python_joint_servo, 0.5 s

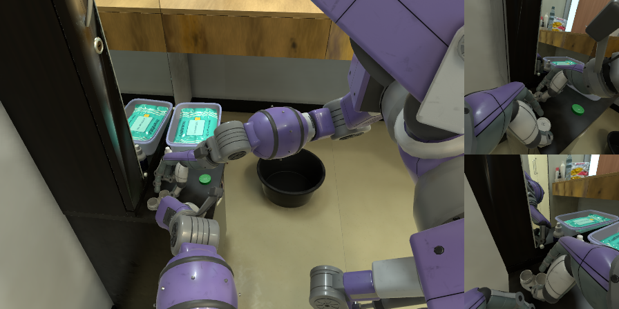R joints 41 41 -20 115 11 -55 89, 563 -216 20, 38 48 -79, 79 -61 0, 17, tips 15 24 124, 15 69 125, 6 44 65, -10 42 57. L joints 88 18 -82 96 28 -39 83, 487 -175 17, -20 -61 -76, -95 31 0, 21, tips 16 -22 124, 15 -72 125, 7 -45 62, -10 -43 56. Torso joints 202. Camera 314 318 661, 11 -73 -68, -99 -13 -2
right.servo_j([0.719, 0.714, -0.349, 2.012, 0.188, -0.953, 1.556])
right.gripper.move(0.017)
right.move_thumb(0.015, 0.024, 0.124)
right.move_index(0.015, 0.069, 0.125)
right.move_middle(0.006, 0.044, 0.065)
right.move_ring(-0.010, 0.042, 0.057)
left.servo_j([1.531, 0.313, -1.435, 1.675, 0.488, -0.678, 1.444])
left.gripper.move(0.021)
left.move_thumb(0.016, -0.022, 0.124)
left.move_index(0.015, -0.072, 0.125)
left.move_middle(0.007, -0.045, 0.062)
left.move_ring(-0.010, -0.043, 0.056)
torso.move(0.202)

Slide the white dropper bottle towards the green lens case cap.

right.servo_j([0.646, 0.843, -0.251, 2.162, 0.289, -0.994, 1.604])
right.gripper.move(0.038)
right.move_thumb(0.015, 0.010, 0.124)
right.move_index(0.015, 0.084, 0.125)
right.move_middle(0.006, 0.044, 0.074)
right.move_ring(-0.010, 0.041, 0.065)
left.servo_j([1.431, 0.316, -1.303, 1.819, 0.278, -0.850, 1.644])
left.gripper.move(0.039)
left.move_thumb(0.016, -0.009, 0.124)
left.move_index(0.015, -0.084, 0.125)
left.move_middle(0.006, -0.043, 0.073)
left.move_ring(-0.010, -0.040, 0.065)
